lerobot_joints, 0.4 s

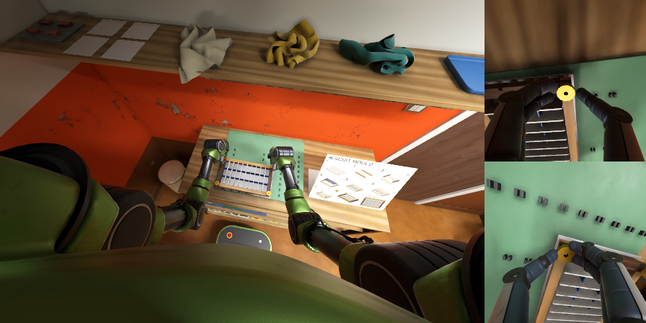R joints -14 11 74 6 -51 170, 561 -97 886, -9 -3 -100, -93 -36 10, 17, tips 0 -19 145, 12 13 146, -12 16 146. L joints 1 6 79 13 -48 161, 566 212 887, -1 -1 -100, 98 -22 -1, 32, tips 0 25 146, 12 -24 147, -12 -24 146. Torso joints 803. Base. Camera 97 11 1789, 45 8 -89, 18 -98 0
{"right_j1.pos": -13.6, "right_j2.pos": 10.9, "right_j3.pos": 74.1, "right_j4.pos": 5.9, "right_j5.pos": -50.8, "right_j6.pos": 170.1, "right_grip.pos": 13, "right_thumb_x.pos": 0.0, "right_thumb_y.pos": -18.7, "right_thumb_z.pos": 145.3, "right_index_x.pos": 11.5, "right_index_y.pos": 13.4, "right_index_z.pos": 146.0, "right_middle_x.pos": -11.5, "right_middle_y.pos": 16.4, "right_middle_z.pos": 146.5, "left_j1.pos": 1.2, "left_j2.pos": 6.4, "left_j3.pos": 79.1, "left_j4.pos": 12.6, "left_j5.pos": -47.6, "left_j6.pos": 160.9, "left_grip.pos": 25, "left_thumb_x.pos": 0.0, "left_thumb_y.pos": 25.1, "left_thumb_z.pos": 145.8, "left_index_x.pos": 11.5, "left_index_y.pos": -23.7, "left_index_z.pos": 146.5, "left_middle_x.pos": -11.5, "left_middle_y.pos": -24.1, "left_middle_z.pos": 146.1, "t1.pos": 802.9, "forward.pos": 0.0, "left.pos": 0.0, "turn_left.pos": 0.0}

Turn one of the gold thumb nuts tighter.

{"right_j1.pos": -13.8, "right_j2.pos": 10.8, "right_j3.pos": 74.3, "right_j4.pos": 5.5, "right_j5.pos": -50.4, "right_j6.pos": 170.7, "right_grip.pos": 1, "right_thumb_x.pos": 0.0, "right_thumb_y.pos": -5.2, "right_thumb_z.pos": 140.8, "right_index_x.pos": 11.5, "right_index_y.pos": 6.0, "right_index_z.pos": 143.6, "right_middle_x.pos": -11.5, "right_middle_y.pos": 5.0, "right_middle_z.pos": 142.0, "left_j1.pos": 0.1, "left_j2.pos": 6.1, "left_j3.pos": 79.2, "left_j4.pos": 6.5, "left_j5.pos": -45.5, "left_j6.pos": 170.3, "left_grip.pos": 25, "left_thumb_x.pos": 0.0, "left_thumb_y.pos": 25.0, "left_thumb_z.pos": 145.8, "left_index_x.pos": 11.5, "left_index_y.pos": -23.7, "left_index_z.pos": 146.6, "left_middle_x.pos": -11.5, "left_middle_y.pos": -24.7, "left_middle_z.pos": 145.8, "t1.pos": 803.0, "forward.pos": 0.1, "left.pos": 0.0, "turn_left.pos": 0.0}
